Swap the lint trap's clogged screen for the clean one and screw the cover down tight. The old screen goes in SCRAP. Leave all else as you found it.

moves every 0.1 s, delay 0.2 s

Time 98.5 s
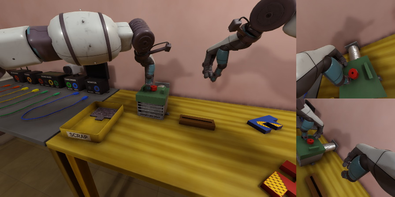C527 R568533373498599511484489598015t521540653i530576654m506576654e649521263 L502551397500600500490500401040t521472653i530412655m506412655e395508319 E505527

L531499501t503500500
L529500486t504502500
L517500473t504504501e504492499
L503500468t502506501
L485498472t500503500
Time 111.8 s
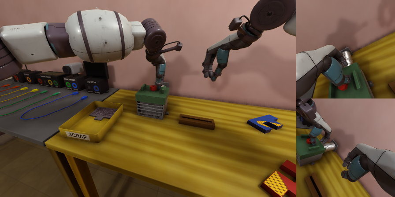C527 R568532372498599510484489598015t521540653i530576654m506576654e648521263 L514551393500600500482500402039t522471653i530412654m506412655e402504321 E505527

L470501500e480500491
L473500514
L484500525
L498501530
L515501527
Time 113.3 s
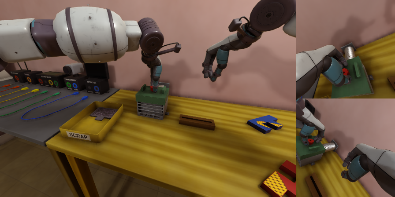C527 R568533373498599511484489598015t521540653i530576654m506576654e649521263 L508551389500600501490501401040t522473653i530412654m506412655e399503319 E505527

L502500500
hold
hold
hold
hold
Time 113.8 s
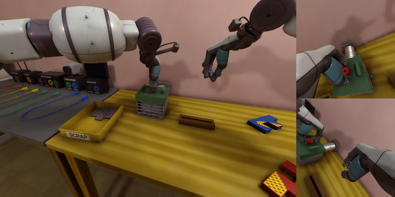C527 R568533373498599511484489598015t521540653i530576654m506576654e649521263 L507551389500600500490500401040t522473653i530412654m506412655e397503318 E505527

L501501499500492500500t500499500i500501500m500503499
L502501498500485500500t500495500i500505500m500506499
L502500498500488501500m500505500
Li500505500m500504500
Lt500497500i500505500m500504500
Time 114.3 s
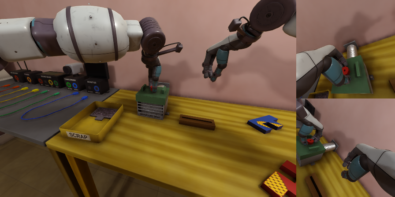C527 R568533373498599511484489598015t521540653i530576654m506576654e648521263 L508551388500600500504500400032t522469653i530416654m506417654e400501319 E505527

Lt500497500i500505500m500505500
Lt500496500i500505500m500504500
Lt499501500i500499500m500505500
Lm500505500
Lt500491498i500507498m500502499
Lt502474493i500518495m500507497
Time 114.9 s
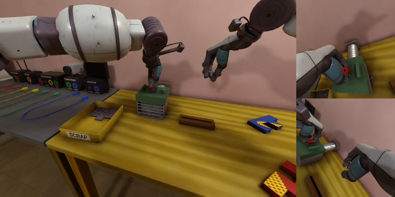C527 R568533373498599511484489598015t521540653i530576654m506576654e649521263 L507551389499600500504500400027t521468653i530419655m506423655e401501319 E505527

L500501500500502499500t504464488i500524492m500510495
L500500500500512499500t503468489i499522492e490504497
L500500500500524500500t504468488i499522492m501510495
L500500500500535500500t504464486i498524491m501512495
L500500499500542499500t505458482i498528488m502514493e475523496
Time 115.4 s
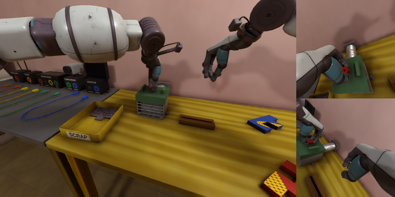C527 R568532372498599511484489598015t521540653i530576654m506576654e649521263 L508551388500600500493500400020t521464653i531422654m505424654e399502318 E505527

L500500500500544499500t505457481i498530487
L499499500500543499500
L499499500500542499500m502514494e494526504
L499499500500541499500
L500499499500540499500t500458481
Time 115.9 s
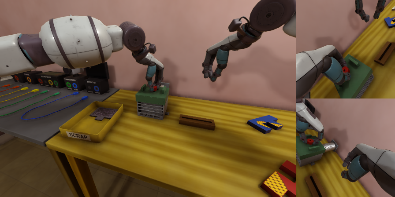C527 R568532372498599511484489598015t521540653i530576654m506576654e649521263 L508551388499600500423499436020t525463653i526421654m505425653e389515318 E505527

L500499499500536499500e513520511
L500499499500529499500
L500499499500517500500
Lt497458482i503532487
hold
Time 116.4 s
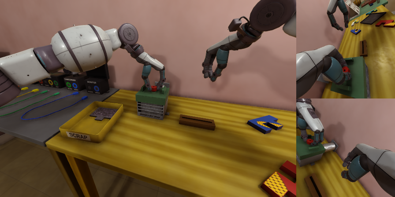C527 R568533373498599510484489598015t521540653i530576654m506576654e649521263 L507552388500600501401500486020t526463653i526421654m505425654e394525322 E505527

hold
L501499499
Lt496458482
hold
hold
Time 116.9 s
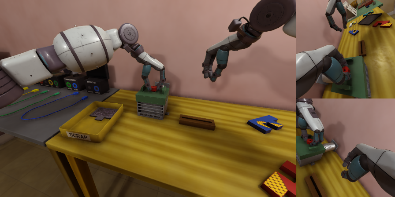C527 R568533373498599510484489598015t521540653i530576654m506576654e649521263 L507552388500600500401500487019t526463653i529422655m505425654e394525322 E505527

Lt496469489i500522492m501509496
L500498499t499491498i500506498m500503499
Lt501500500i500499500m500499500
Lt501500500
Lt500500499i500499500
Lt499500500m500499500
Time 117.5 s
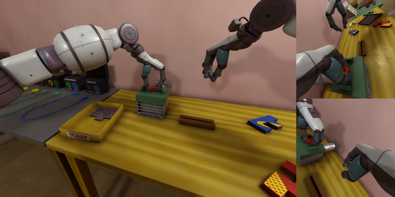C527 R568533373498599510484489598015t521540653i530576654m506576654e649521263 L507551388500600500401500486023t526465653i529420655m505424654e394525322 E505527

Lt499502499i499497499m500497499
L500499500500499500500t498506499i500493499m501491499
L500500500500490500500t497508500i500492500m501488500
L500500500499480500500t497505500i501495500m501491500e489489493
L500500500500469500500t498501501m500497501
L500499500500462500500m500501500e486474487
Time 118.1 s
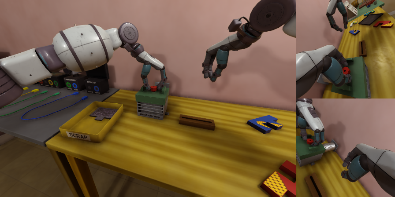C527 R568533373498599511484489598015t521540653i530576654m506576654e649521263 L507551388500600500402500482037t524471652i529413654m506414654e393524322 E505527

L501500500500458500500
L501500500500458500500
L501500501501464500500
L500500502501472500500e506481497
L500500501501484500500
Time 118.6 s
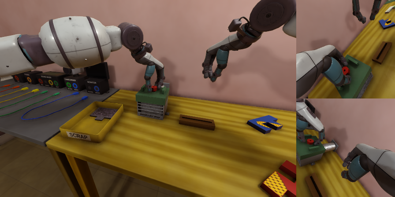C527 R568533373498599511484489598015t521540653i530576654m506576654e649521263 L508551388500600499439499421040t522472653i530411654m506412654e389511317 E505527

hold
hold
L500500500500500501500
hold
hold
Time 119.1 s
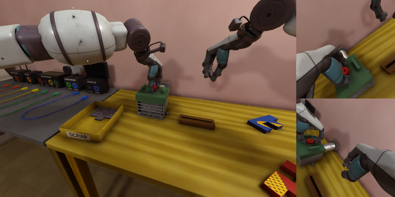C527 R568532372498599511484489598015t521540653i530576654m506576654e649521263 L508551388500600500455500411040t522472653i530411654m506412654e391507316 E505527

hold
hold
L499501500500494500500t499498499m500501500
L500501500500489500500t499494499i500503500m500505500
L501501500500492500500t500495500
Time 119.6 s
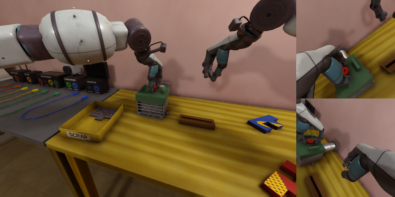C527 R568532372498599511484489598015t521540653i530576654m506576654e649521263 L508551388500600500456500410040t522472653i530411654m506412654e391507316 E505527

Li500503500m500505500
Lt500497500i500503500m500505500
Lt500502500i500503500m500505500
Li500503500m500505500
Li500503500m500505500
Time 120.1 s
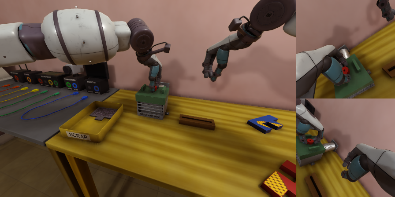C527 R568532372498599511484489598015t521540653i530576654m506576654e649521263 L508551388500600500464500407029t522467653i530416654m506419654e392506317 E505527

Li500503500m499500500
Li500503501m500499500
Li500503501
L500500500500501500500t500499500i500499500m500501500
L500500500500511500500t501483496i500510497m500506498
L499500499500522500500t503466489i500520492m501512495e489511498
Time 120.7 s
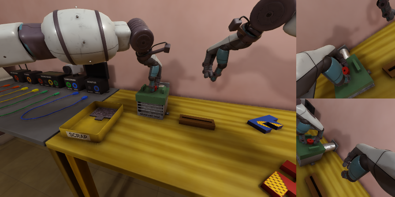C527 R568532372498599511484489598015t521540653i530576654m506576654e649521263 L508551388500600500464500407029t521469653i530420655m506421655e392506317 E505527

L499500499500532500500t505457482i499528488m501515493
L499499499500538499500i499526489
L500499500500541499500t501460483i499528489m501516494e497527506
L500499500500541499500i500529488m502515494
L501499499500539500500t497461483e512522511
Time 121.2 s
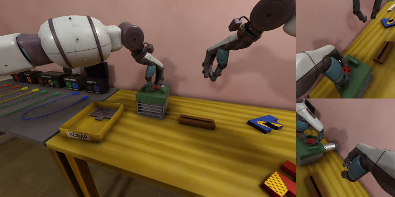C527 R568532372498599511484489598015t521540653i530576654m506576654e649521263 L507551388499600500420500440018t528462652i531422654m505425653e388515317 E505527

L501499499500535500500
L501499498500527500500t494462483i495527488
L501499498499514500500
L501499497499505500500t491462483
hold
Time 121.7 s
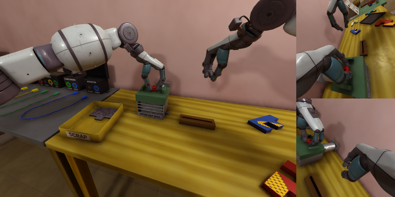C527 R568532372498599510484489598015t521540653i530576654m506576654e649521263 L507551388500600500401500486016t532461652i536424654m505426654e394524322 E505527

hold
Lt490462483
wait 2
L502498497500496501500t494478493i496515495m501508497e497493497
L502498497500491501500t499498500i499501500m500501500
L502498497500493500500t500501500i500499500m500499500
L501498498
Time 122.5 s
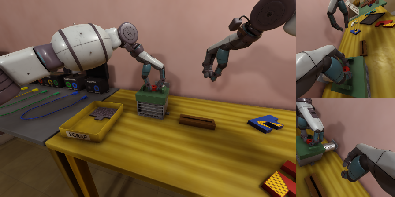C527 R568532372498599510484489598015t521540653i530576654m506576654e649521263 L507551388500600500402500481017t531462652i536423654m505426654e393523321 E505527

Li501499499m501499499
Lt501499499i501499500
Lt501503499i501495500m500497499
L500499499t496508500i498491501m500490499
L500493500t492512501i496488501m501484500
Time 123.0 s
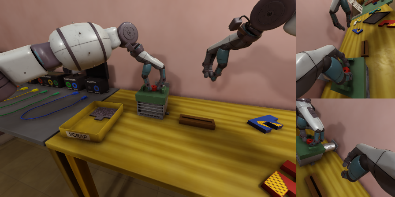C527 R568532372498599511484489598015t521540653i530576654m506576654e649521263 L507550388500600500403500477023t531465652i537421654m505422654e392522321 E505527

L500486500t492512501i495488500m501486500
L499479499500499501500t495511501i496488500m501489501
L495474497500498501500t497507500e499485496
L487468492500494500500e489481490
L478465486500489500500t499501500i499499500e478480483
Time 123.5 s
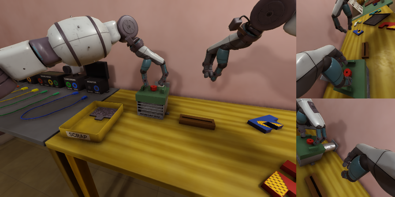C527 R568532372498599510484489598015t521540653i530576654m506576654e649521263 L507544387500600500403500476056t523480653i531404655m506404654e393520321 E505527

L474466483500487500500m500499500e475482481
L475469483500489500500e478483482
L482476488500492500500
L489485492500494500500
L495493497
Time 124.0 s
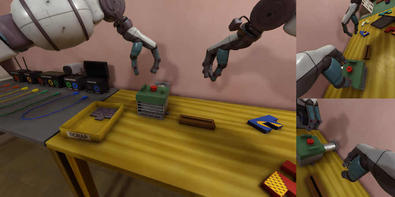C527 R568532372498599511484489598015t521540653i530576654m506576654e649521263 L496527381500600501409500459060t522483653i530402655m506402655e384511314 E505527

hold
hold
hold
hold
hold
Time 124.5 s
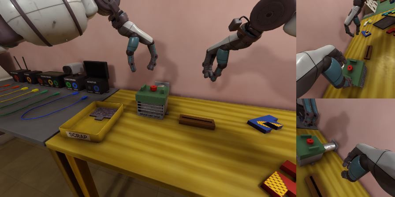C527 R568532372498599511484489598015t521540653i530576654m506576654e649521263 L494525379500600500410500456060t522482653i530402655m506402655e381508311 E505527

hold
hold
hold
hold
hold
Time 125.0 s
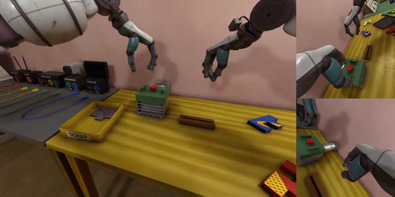C527 R568532372498599511484489598015t521540653i530576654m506576654e649521263 L494525379500600500410500456060t522482653i530402655m506402655e381508311 E505527

hold
hold
hold
hold
hold
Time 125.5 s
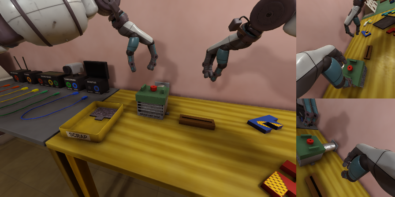C527 R568532372498599511484489598015t521540653i530576654m506576654e649521263 L494525379500600500410500456060t522482653i530402655m506402655e381508311 E505527

done
